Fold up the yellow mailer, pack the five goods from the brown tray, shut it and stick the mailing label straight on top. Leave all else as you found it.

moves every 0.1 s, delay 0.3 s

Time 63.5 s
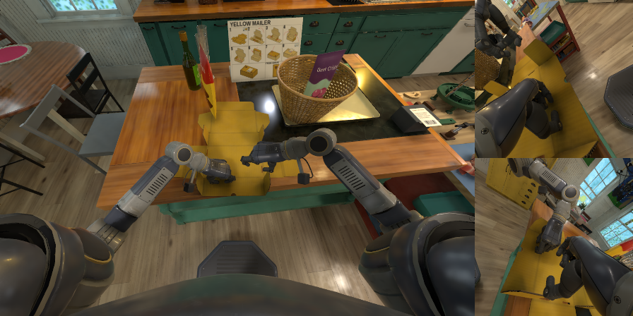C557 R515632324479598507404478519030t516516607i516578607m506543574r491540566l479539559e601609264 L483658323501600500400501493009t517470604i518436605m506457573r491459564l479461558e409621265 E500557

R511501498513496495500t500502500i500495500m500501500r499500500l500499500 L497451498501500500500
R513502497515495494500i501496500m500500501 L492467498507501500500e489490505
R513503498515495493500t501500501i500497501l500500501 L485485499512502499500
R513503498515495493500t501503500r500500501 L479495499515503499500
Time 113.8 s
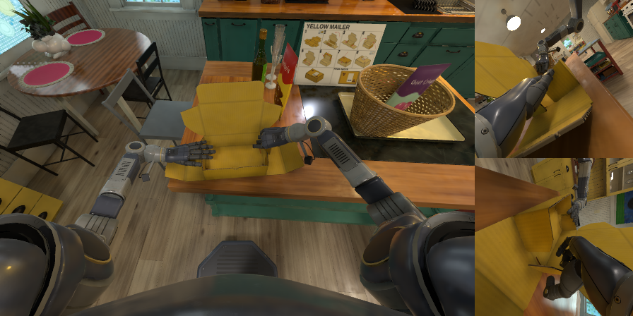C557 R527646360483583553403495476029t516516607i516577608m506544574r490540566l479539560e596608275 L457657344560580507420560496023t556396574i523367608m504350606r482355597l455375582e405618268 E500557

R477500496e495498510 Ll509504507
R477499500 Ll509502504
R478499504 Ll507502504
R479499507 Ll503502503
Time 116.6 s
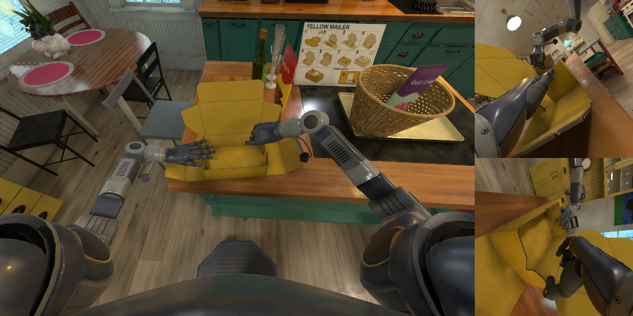C557 R520634357483583553403495476029t516516607i516577608m506544574r490540566l479539560e597606278 L457657343560580507420560496023t556396574i523368608m504349606r482355597l455372577e406618268 E500557

Ll504505507
Ll498506508
Ll493508509
Ll493509509
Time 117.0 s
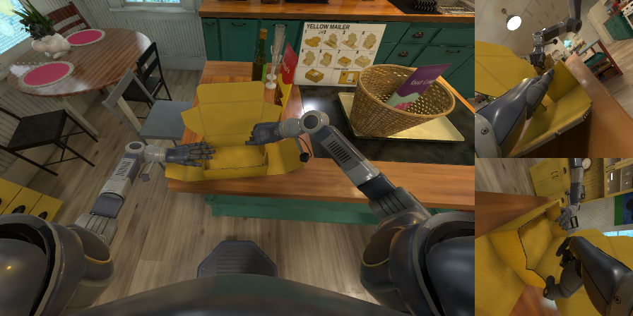C557 R520634357483583553403495476029t516516607i516577608m506544574r490540566l479539560e597606278 L457657343560580507420560496023t556396574i523367608m504349606r482355597l465373580e406618268 E500557

Ll493509508
Ll494508507
Ll497505504
Ll501501502
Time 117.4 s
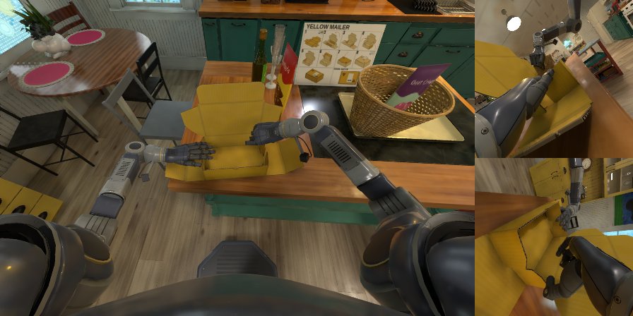C557 R520634357483583553403495476029t516516607i516577608m506544574r490540566l479539560e597606278 L457657344560580508420560496022t556396574i523368609m504349605r482355597l458379587e406618268 E500557

Ll506498499
R500499500 Ll508496497
R508492501499500500500 Ll508497497
R519485501 Ll506498498
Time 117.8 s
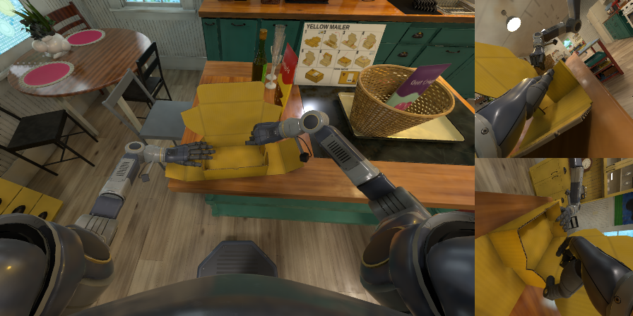C557 R520635357483583553403495476029t516516607i516577608m506544574r490540566l479539560e597606278 L457657344560580508420560497022t556396574i523368609m504349605r482355597l458378586e406618268 E500557

R532487501496501500500e513489497 Ll502500501
R542493500493502499500e514488495 Ll497503504
R547497501492503499500e513490493 Ll492505505
R548499500492503499500e512490494 Ll492502501
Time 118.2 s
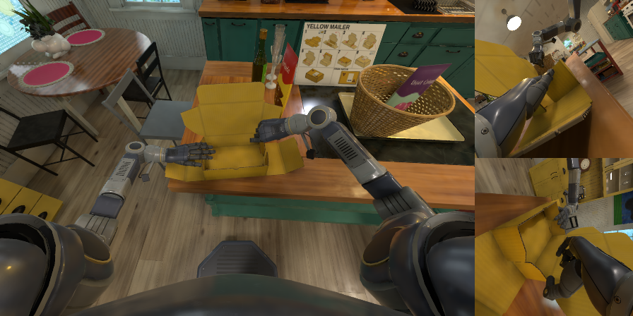C557 R525631357483584552403494476029t516516607i516577608m506544574r490540566l479539560e599604277 L457657343560580507420560496023t556396574i523368608m504349605r482355597l465374582e406618268 E500557

R547499500492503499500e511489495 Ll491499497
R547498501492503499500e510488497 Ll492499496
R548499501492503499500e509487500 Ll494498496
R547499501492504499500e508487501 Ll500498496
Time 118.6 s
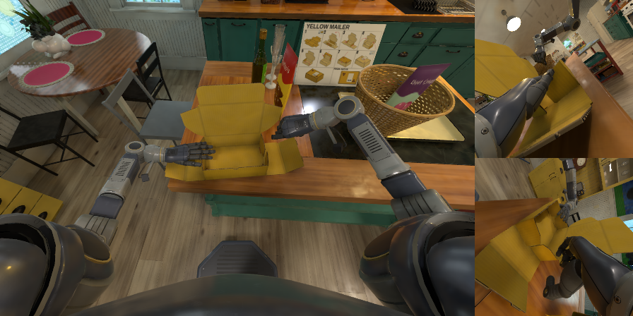C557 R546629357486590542402493481029t516516607i516577608m506544574r490540566l479539560e604600274 L457656344560580508420560497022t556396574i523368609m504349605r482355597l459376583e405618268 E500557

R547498500492504499500e507485504 Ll505497496
R546499500492503499500e506484506 Ll508498498
R530499500494502499500 Ll508499499
R510499500 Ll508500500
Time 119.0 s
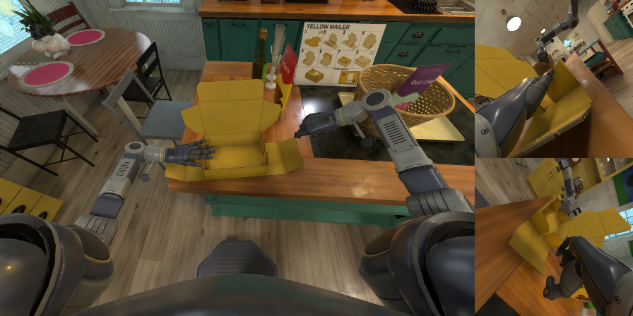C557 R568629357488594531401492488029t516516607i516577608m506544574r490540566l479539560e609594273 L457657344560580508420560496022t556396574i523368609m504349605r482355597l454372578e405618268 E500557

Ll505500501
R499500499 Ll500500501
Ri500501500 Ll493501501
Rt500498503i499505502m500501503 Ll492502502
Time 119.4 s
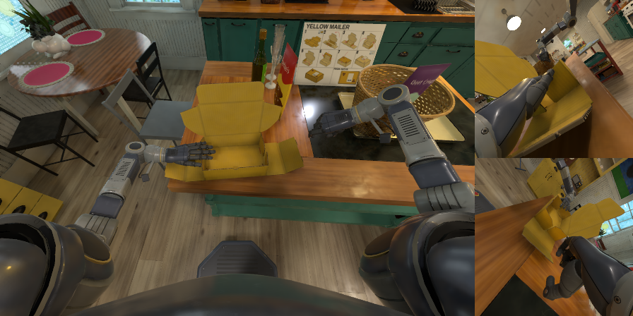C557 R579629356489596525401491491029t516516607i516577608m506544574r490540566l479539560e610590274 L457657343560580507420560496023t556396574i523368609m504349605r482355597l464372578e405618268 E500557

Rt501486511i499520506m499508520r499500510l500499503 Ll492502502
Rt501470512i502535505m498538539r497517537l500503524 Ll492504504
Rt500458502i504543498m498569535r496557548l495532544 Ll495504505
Rt497461489i506530494m499578513r496586528l490573531 Lm500498497l500504506
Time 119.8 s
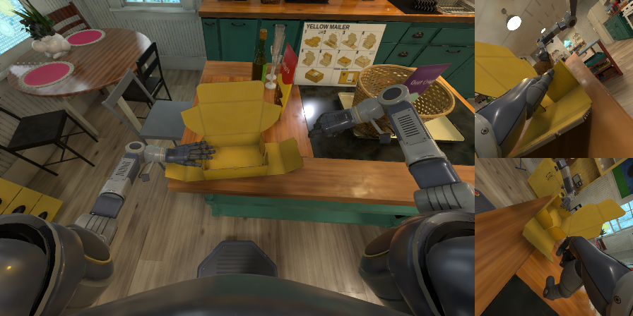C557 R579629356490596525401492491032t516515609i516580609m506544576r490540566l479539560e610590274 L457657343560580507420560496023t556396574i523368608m504349605r482355597l458372579e405618268 E500557

Rt496476487i504516494m500554495r499570505l489579504 Ll507504507
Rt499489491i502507497r502536491l495556481 Ll510504507
Rr502514492l500522483 Ll509504506
Rl501507492 Ll508503504
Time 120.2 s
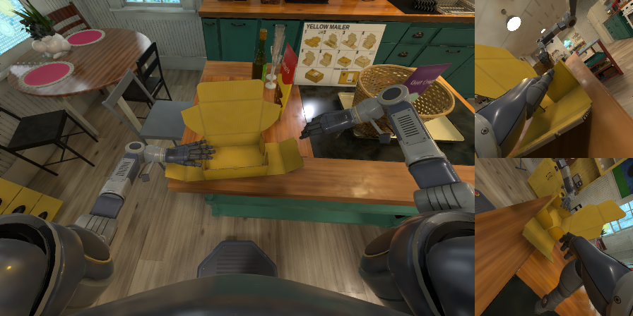C557 R579629356490596525401492491096t512470612i521626609m504624611r486616612l470602602e610590275 L457657344560580508420560496022t556396574i523368609m504349606r482355597l456374581e405618268 E500557

Rr500505497l501503496 Ll504502502
Ll498502502
Ll492503502
R504508499500500499500 Ll492503502
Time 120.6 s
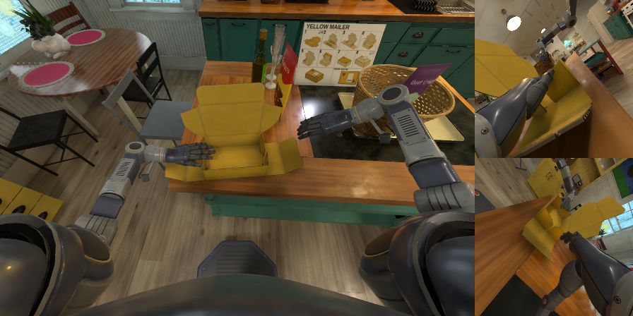C557 R579629356490596525401492491096t515464606i521630607m504630608r488630604l469624585e610590274 L457657343560580507420560496022t556396574i523368609m504350606r482355597l466376585e405618268 E500557

R513526500501501497500 Ll492503502
R520539501501501495500 Ll493503502
R521542501500501495500e495507502 Ll497503504
R516539501500501496500e495506503 Ll502502504
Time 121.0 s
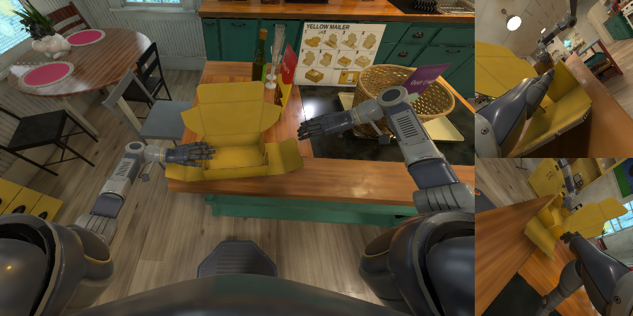C557 R582635357492596526401494491096t515464606i521630607m504630608r488631604l470624585e610592274 L457657343560580507420560496022t556396574i523368609m504350606r482355597l458378585e405618268 E500557

R508532500e494508503 Ll508501504
R498524499e494508502 Ll509504506
R488516499 Ll509501501
R480510498 Ll504497496
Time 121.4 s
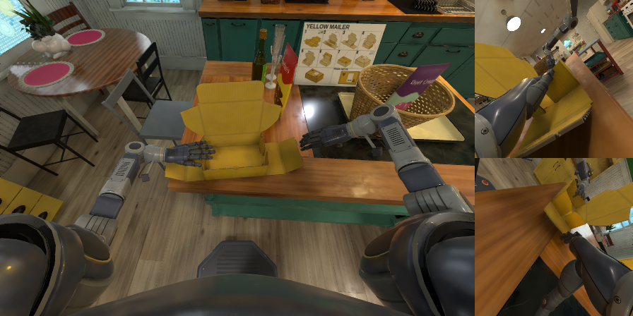C557 R589652357497597526400499492096t515464606i521630607m504630608r488631604l470624585e607595275 L457656344560580508420560497022t556396574i523369609m504350606r482355597l458376584e405618268 E500557

R474503497 Ll498497496
R470500496 Ll491498497
R468499497 Ll491498496
R470498497e497504499 Ll491499496
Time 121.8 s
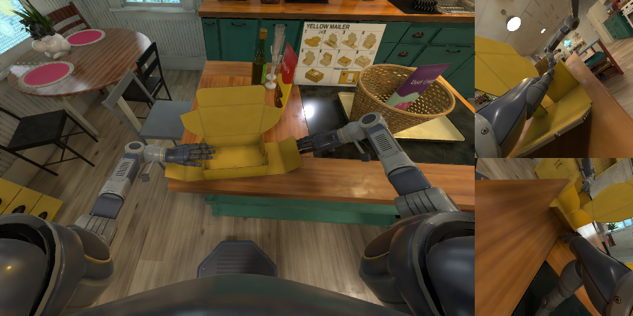C557 R581657356497597526400499492096t515464606i521630607m504630608r488631604l470624585e605599274 L457657343560580508420560496022t556396574i523368609m504350606r482355597l466374582e405618268 E500557

R475496497500500502500e498502501 Ll492500497
R479493498500498505500m500503499
R482489500500497509500m500506497 Li502506505l499500500
R483487500499497510500m501507497 Ll505500501
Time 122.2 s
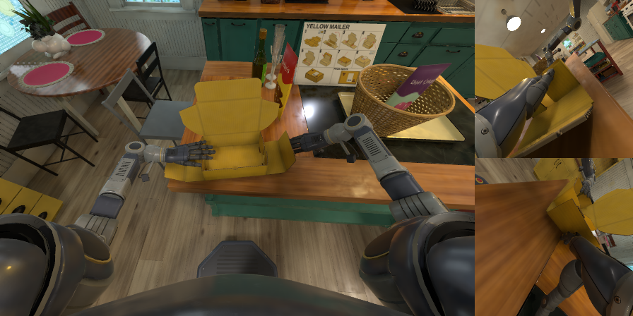C557 R569656356497597526400498493096t515464606i521630607m504625611r488631604l470624585e604601273 L457657343560580507420560496023t556396574i523368608m504350606r482355597l455372577e405618268 E500557

R483487499499497508500i500501498m501508496r500502499 Ll509500502
R485490499499497504500i500501498m501507496
R491496499500498501500
hold
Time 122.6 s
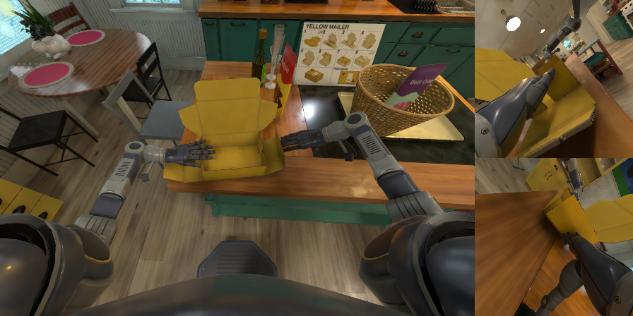C557 R563651356482595525402484490096t515464606i521630608m503629609r488630605l470624585e602602274 L456657344560580507420560496023t557397574i523367608m504350606r482355597l457372578e405618268 E500557

hold
Ri500500501m502502499
hold
Rm502501500 L500509495499501502500
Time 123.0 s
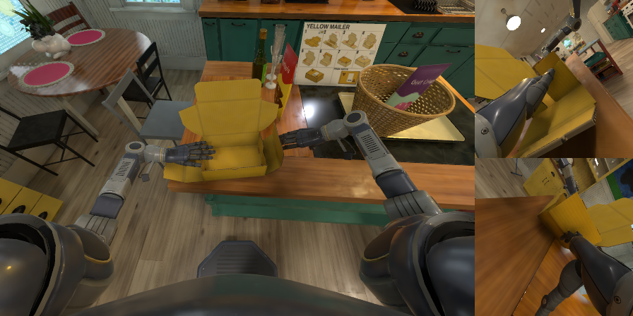C557 R561650356480595525402482489096t515464606i521630606m503632607r488631604l470624585e602602275 L457657343560580507420560496023t557397574i523367608m504350606r482355597l461372578e405618268 E500557

L500510494497501501500
Rm502500500 L499511493496501501500m500499499l499507509
L499512493496501502500l496508510
Rm501499500 L500512494l494509510
Ll494509509
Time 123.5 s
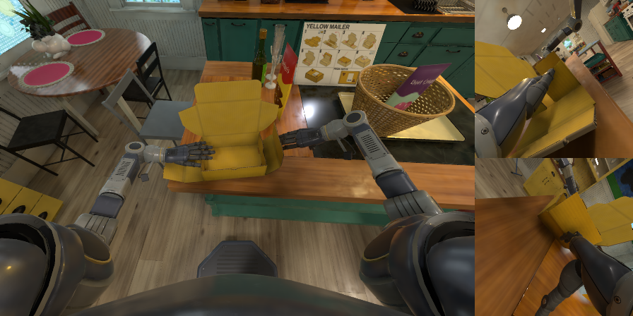C557 R561650356480595525402483488096t515464606i521630607m504632607r488631604l470624585e602602275 L456657343560580505420560494023t557397574i523367608m504350606r482355597l462371578e405618269 E500557

Ll494509509
Ll497508508
Ll499505506
Rm500500501 Ll503504505
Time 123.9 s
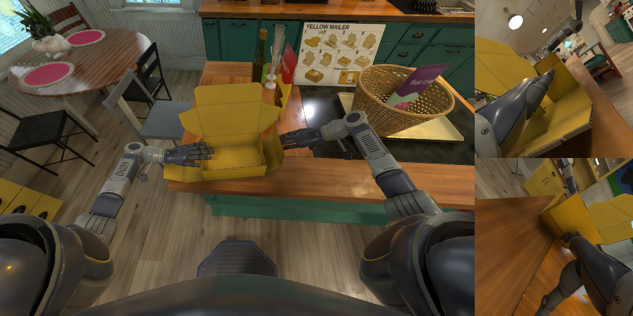C557 R561650356480595525402483488096t515464606i521630607m505631608r488631604l470624585e602602275 L456657343561579504421561494023t556396574i522367608m504349606r482355597l457377584e405618269 E500557

R497498500500500500500t500505505i500492506m500493506r500493506l502494507 Ll505502504
R491493499501499502500t500512509i500487510m499488510r500488510l502489511 L502513495l507502504
R487490499502498504500t500512509i500487510m499488510r500488510l502489511 Ll505502504
R486489499502499504500t500510507i500488509m499488509r500488509l501489509 Ll502506508
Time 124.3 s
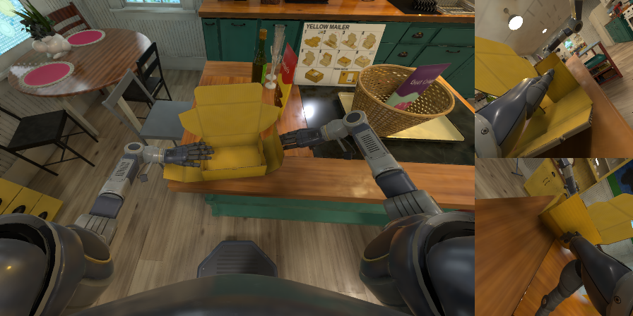C557 R560649356480595525402482488096t515464607i521628608m505629609r488630605l470623586e602602275 L456657343561579505421561494023t556396574i522367608m504349606r482355597l460376583e405618269 E500557

R485488499501499504500t500506504i500488508m499488508r500488508l500489508 Ll495505506
R485489499501498504500i500487507m499488506r500487507l500490507e500499501 Ll492503503
R485490499502498504500t500503502i500485505m500488503r500487504l500491506 Ll492502501
R486491499503499504500t500505503i500487503m500489501r500488501l501492504 Ll491500499
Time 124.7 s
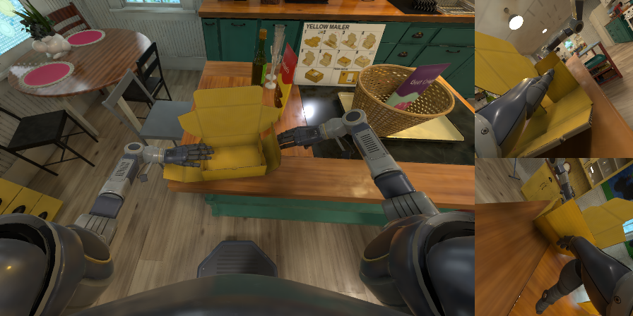C557 R555644356473593526404476485096t515478617i521613621m504612622r488614618l472608599e601603275 L456657343561579504421561494023t556396574i522367608m504349606r482355597l465374583e405618269 E500557

R485492499502499504500t500508505i500490501m500489500r500488500l501493503 Ll491499496
R485492499502499504500t500510504i500490499m499489499r500488500l500493503 Ll491499496
R485492499503498505500t500514503i500492499m499496499r500494500l500499501 Ll494499497
R485493498503498505500t500515502i500497499m500497500r500495500l500494503 Ll499500500
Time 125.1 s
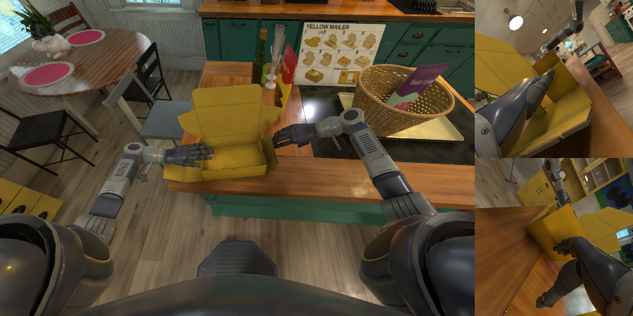C557 R548640355467590529406471482096t515483621i521596626m505595626r488598621l473597606e600604275 L456657343561579505421561494023t556396574i521367608m504349606r482355597l458372579e405618269 E500557

R486494498503499504500t500513500i500498500r500496500 Ll505503506
R488495499503499503500t500510499l500497501 Ll510505510
R490496500504499503500t500504501i500496500m500498500l500498501
R490497500504499504500t500502500i500501500m500501500
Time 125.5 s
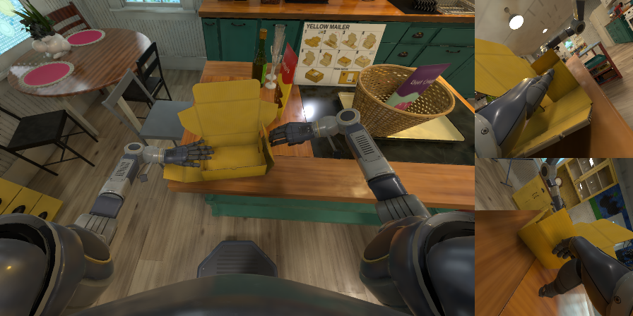C557 R542637355460586532409466478072t515500624i521587625m504588625r488590621l472591608e598607274 L456657342561579504421561493023t556396574i522366607m504349606r482355597l455370574e405618269 E500557

R491497500504499504500t500501500l500499500e498502500
R491497501504498503500i500505500
R491498501504499502500t500501500
R490499500504499502500i500504500
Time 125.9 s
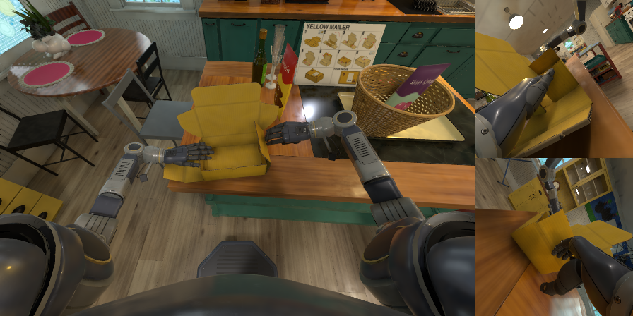C557 R537635355455582536411462474066t515505624i521584625m504587625r488588621l472589609e597609273 L456657342561579503421561493023t556396574i522366608m504349606r482355597l463372579e405618269 E500557

R489500500504499502500i500505500
R487501500504499502500i500508500
R485502500504499502500i500512500
R483502500503499501500i500516500
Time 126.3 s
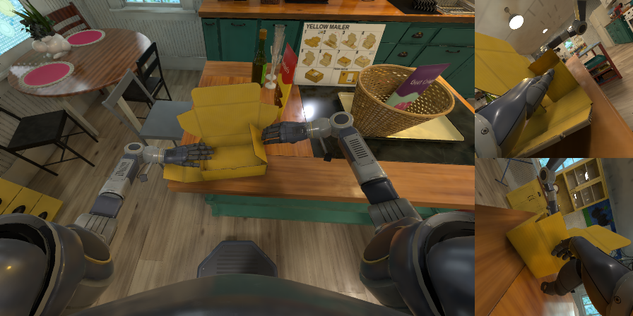C557 R533634356452578540413461470063t515506624i521580625m504588625r488588621l472590609e595610273 L455657342561579503421561493023t556396574i522366608m504349606r482355597l464372580e405618269 E500557

R482503500503500501500i500520500
R481504500503500500500i500525500
R480504499502499500500i500530499 Ll493505505
R479504499502499500500i501534499 Ll493506506
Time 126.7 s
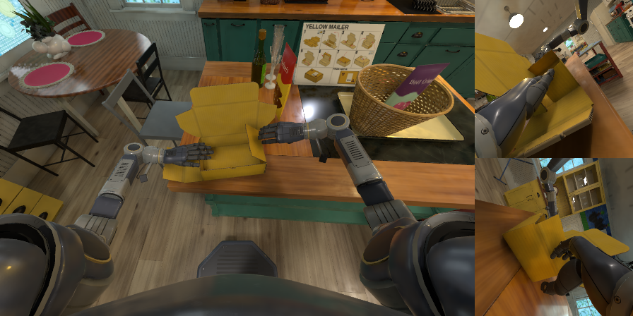C557 R530634357449574544414460468059t515506624i521572624m504588625r488588621l472590609e593612273 L455657343560580504421560492023t556396574i522366608m504349606r482355597l464373580e404618269 E500557

R479505499502500500500i501539498 Ll493507507
R477506498502499500500i502543497 Ll494509509
R478506497i502548495 Ll496507507
R484507499500500499500i503535492 Ll500506506
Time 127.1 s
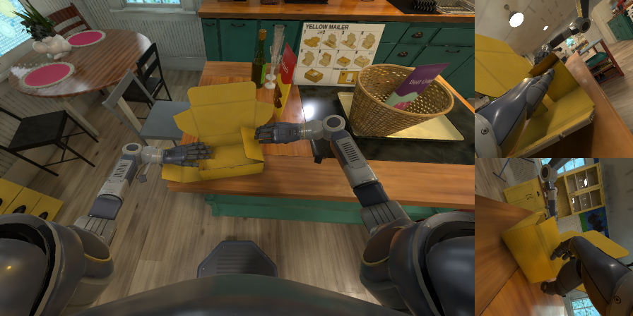C557 R526634358449572548414461466057t515506624i520568624m504588625r488588621l472590609e591614273 L454657343560580506420560491024t556396574i521366607m504349606r482355597l459376584e404618268 E500557

Ri502508496
Ri500485504 Ll506499500
Ri499475507 Ll508499500
Ri499476506m500499500 Ll509500502
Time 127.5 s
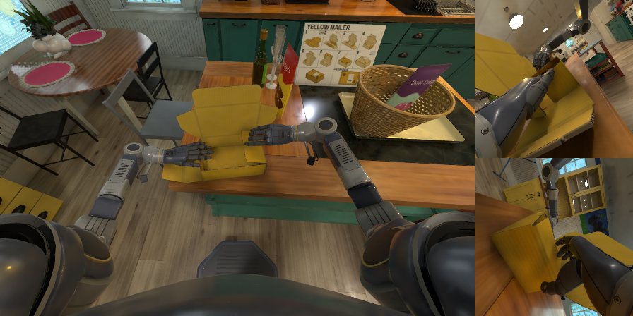C557 R522635357449571548415462465081t515506624i522616619m504588625r488588622l472590609e591615273 L456657343560579506421561493023t556396574i522367608m504349606r482355597l457379586e406618268 E500557

Ri499481503
R502501501i499486501 Ll501504505
Ri500489500e503497501 Ll495507508
hold
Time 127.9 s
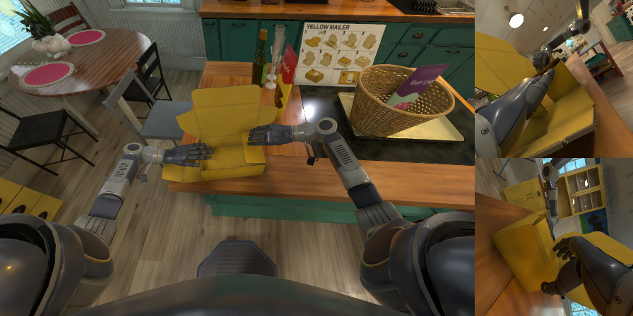C557 R522635357449571548415462465070t515506624i521594625m504588625r488588622l472590609e590615273 L455657343560580505421560492023t557396574i522367608m504349606r482355597l465374582e405618268 E500557

hold
hold
Ri501497500
R498503501t500504500i500493500m500495500r500495500l500493500
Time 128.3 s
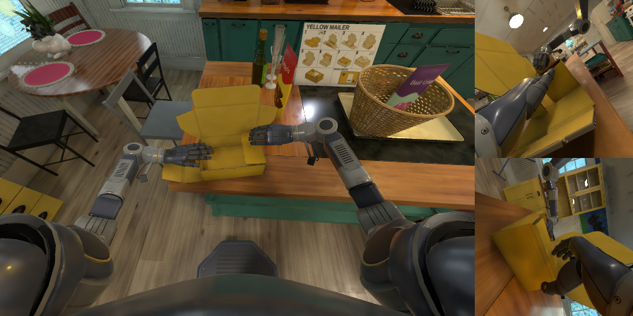C557 R522635357449571548414461465065t515506624i521584625m504588625r488588622l472590609e591614273 L455657343560580505421560493023t557396574i522367608m504349606r482355597l462376584e405618268 E500557

R493507502500498499500i500494500
R491510503t500505500i500495500m500495500r500495500l500494500
R495511502501499498500t500504500i500495500m500495500r500495500l500494500
R499512500501501497500t500504500i501500500m500495500r500495500l500493500
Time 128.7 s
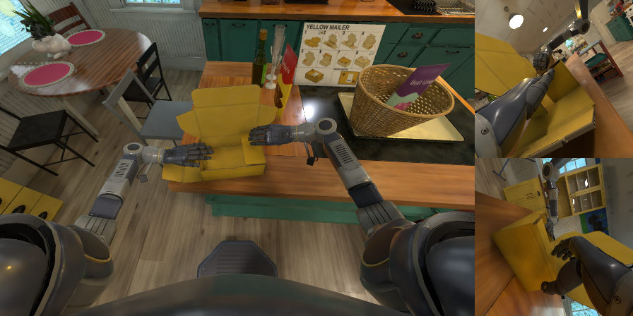C557 R521637358448572547415462464059t515509624i521580625m504584625r488584622l472584609e590614274 L455657343560580505421560493023t557396574i522367608m504349606r482355597l462376584e405618268 E500557

R500512499500502497500t500504500m500495500r500495500
R501512500500502497500t500504500m500495500r500495500l500494500
R502510500501502497500t500504500m500495500r500495500l500494500
R503508499501502497500t500504500i500499500m500495500r500495500l500494500
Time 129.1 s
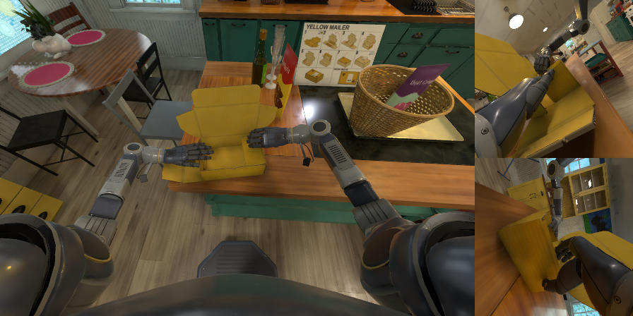C557 R519641358451573548413465465051t515513624i521580625m504578625r488578622l472576609e589615274 L455657343560580505421560493023t557396574i522367608m504349606r482355597l462376584e405618268 E500557

R503507499500502497500t500505500i500499500m500495500r500495500l500495500
R502506500500502497500t500505500m500498500r500495500l500495500
R502505500501502497500t500505500m500501500r500495500l500495500
R503504500501502498500t500505500m500501500r500495500l500495500
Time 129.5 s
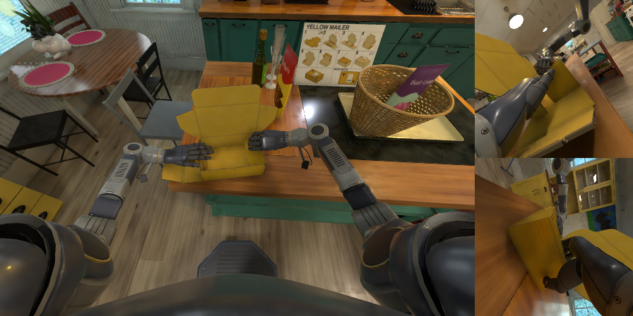C557 R520645358455575550411469467044t515518624i521581625m504573625r488572622l472570609e589616272 L456657343560580505421560493023t557396574i522367608m504349606r482355597l461376584e405618268 E500557

R504505500500502498500t500505500r500495500l500495500
R503504500500502497500t500505500r500498500l501495500e504498498
R503503500500502497500t500505500r500500499l501495500
R503503500500501498500t500505500l500495500
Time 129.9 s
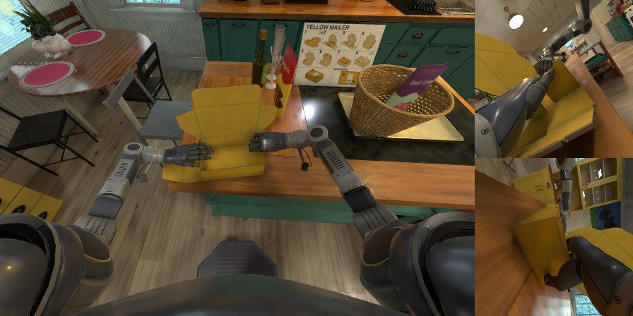C557 R521647358459575551409472469040t515523625i521581625m504575626r488568622l472564609e589617271 L456657343560580505421560493023t557396574i522367608m504349606r482355597l461376584e405618268 E500557

R503503500500501498500t499505500l500501500
R504503500500502498500t499504500r500500501
R504503500t500504500r500501500
R503503500499501499500t500504500
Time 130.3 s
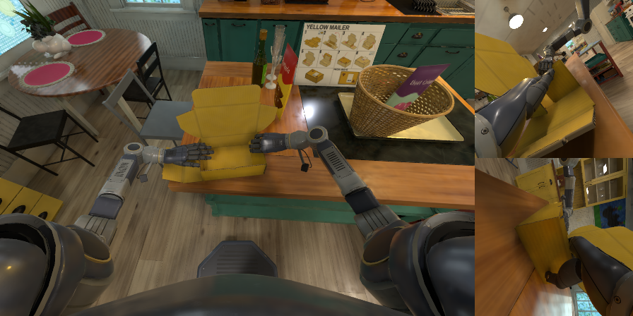C557 R522648358463577552408475471033t516529625i521580625m504575626r487568621l471560609e590616270 L456657343560580505421560493023t557396574i522367608m504349606r482355597l461376584e406618268 E500557

R502504501499501498500t500504500
R502504501t500504500
R503504501499501499500t500504500r501500500
R503505501t500503499i500498500m500498499r500501500l502510500
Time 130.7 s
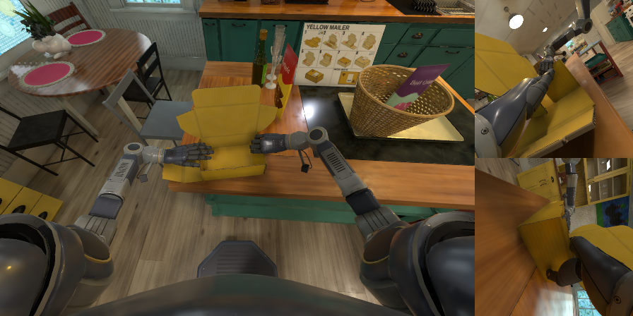C557 R523649358466578553406478473028t515535625i521580625m504575626r487570621l471564609e590616270 L456657343560580505421561493023t557396574i522367608m504349606r482355597l461376584e406618269 E500557

R502505501499501499500t502514494i500491499m500494498r500499500l502509500
R502505501t503524489i500485498m500491498r500497499l502506500
Rt504527486i500484497m501490497r500494499l500503500
R501504501t504526487m501490497r500494499l500499500
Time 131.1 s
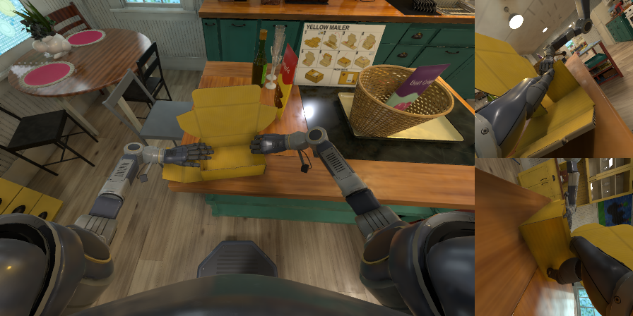C557 R523649358467579553406478474025t515537624i521580625m504575625r488572621l471569610e590616270 L456657343560580505421561493023t557396574i522367608m504349606r482355597l461376584e406618269 E500557

Rm501491498
Rm500492498r500497499
Rr500498500
hold
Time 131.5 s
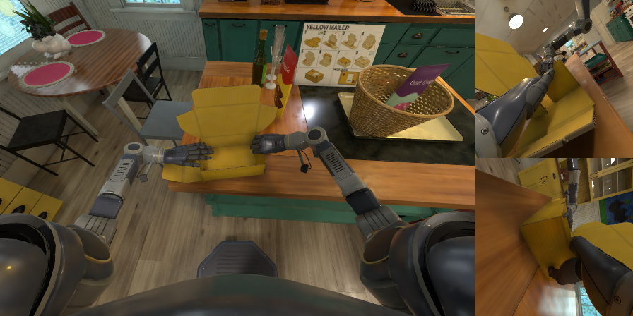C557 R524650358469580552405480475016t514541623i521573625m504571624r487569621l472572610e591616270 L456657343560580505421561493023t557396574i522367608m504349606r482355597l461376584e406618269 E500557

hold
R501501501
R501498501
R500498501
Rt505526488i499489498l500499500
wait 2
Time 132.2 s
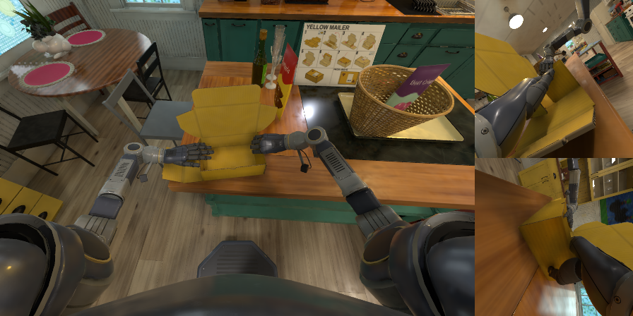C557 R524649358470580552405480475016t515541623i521573625m504571625r487569622l472572610e591616270 L456657343560580505421560493023t557396574i522367608m504349606r482355597l461376584e406618268 E500557

hold
R501503500t504523489i499491498m500493498r501497499l500501500
R501507500t503518492i500493499m500495499
R501510500t503515494i500495499
R501514500t503512495i500497499m500496499
R502517500t502512495m500497499r499500500l500499500
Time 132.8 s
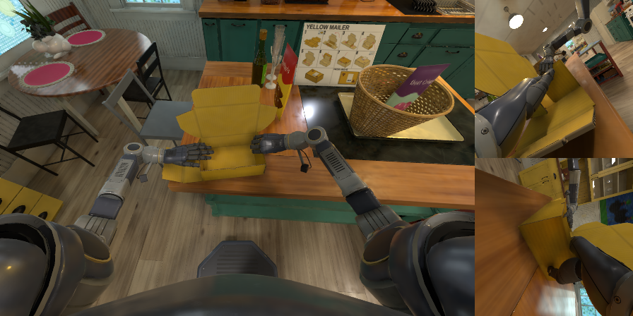C557 R523649358469579553405480475016t515541623i521573625m504571625r487569622l472571610e590616270 L456657343560580505421560493023t557396574i522367608m504349606r482355597l461376584e405618268 E500557

R502520501t502511496i500497500
R502521501t502510496
R502520501t503509497i500498500m500497500r501499500l500501500 Ll498502502
hold
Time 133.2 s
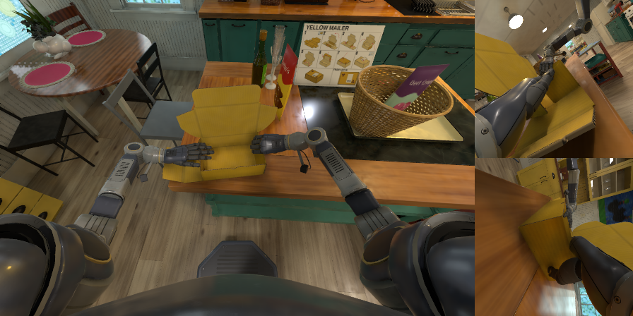C557 R524650358469579552405478476017t514540623i521574624m504571625r488569621l472572610e590616270 L456657343560580505421561493023t556396574i522367608m504349606r482355597l461376584e406618270 E500557

Ll497502501
Ri500498500m500498499l501500500 L505513497l497503503
Rt503508498 Ll498505505
Ll499505506
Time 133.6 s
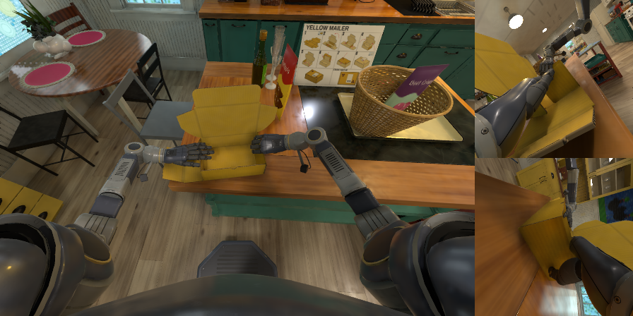C557 R524650358469580551405478477017t513540623i521574625m504571625r488570622l472572610e590616271 L456657343560580504421561493023t556396574i521367608m504349606r482355597l460376583e406618270 E500557

hold
R502518501
R502510501 Ll502501501
R502502500503498500500e502500497 Ll503501502
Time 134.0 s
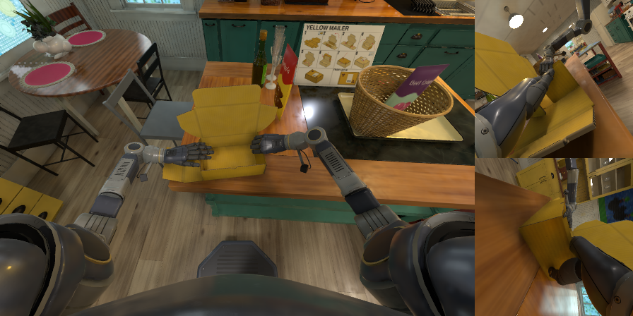C557 R524650358469580551405478477018t512540623i521574625m503572625r488570622l473572610e590616271 L456657343560580504421561493024t556396574i521366607m504349606r482355597l459377584e406618270 E500557

R501501500500499499500 Ll504502503
R500501501495500497500
R500500501492501496500 Ll500505506
R500500501492502496500 Ll497506507
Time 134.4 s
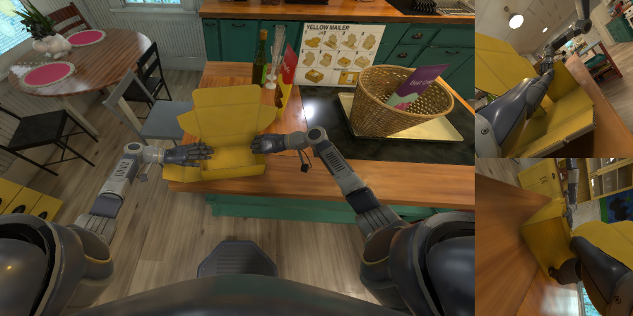C557 R524650358470581550405479476018t513540623i521574625m503572625r488570622l473572610e591615271 L456657343560580504421560493024t556396574i522366607m504349606r482355597l461376583e406618269 E500557

R500501501495501497500m501496500
R500501500t502507498
Ll498502502
Rm500496499 Ll497501501
